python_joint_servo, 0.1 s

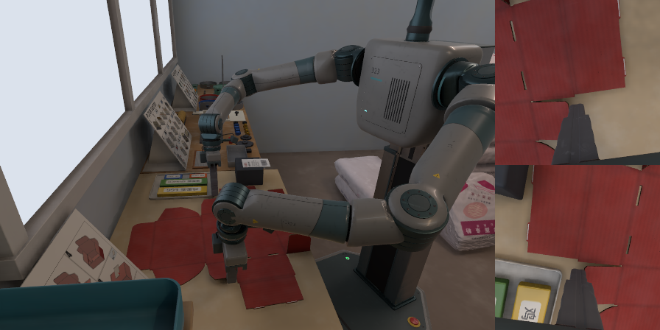R joints 69 49 -88 97 79 -69 62, 607 -271 38, 3 16 -99, 23 96 17, 0. L joints 64 23 -70 68 74 -85 27, 704 135 35, -5 -17 -98, 23 96 -17, 0. Torso joints 726. Base. Camera 915 667 644, -38 -81 -45, -91 42 1
right.servo_j([1.212, 0.853, -1.543, 1.693, 1.386, -1.213, 1.076])
right.gripper.move(0.000)
left.servo_j([1.116, 0.402, -1.225, 1.195, 1.283, -1.478, 0.474])
left.gripper.move(0.000)
torso.move(0.726)
base.move(0.000, 0.000, 0.000)

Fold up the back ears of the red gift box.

right.servo_j([1.122, 0.910, -1.498, 1.660, 1.451, -1.055, 0.942])
left.servo_j([1.060, 0.416, -1.161, 1.107, 1.369, -1.411, 0.334])
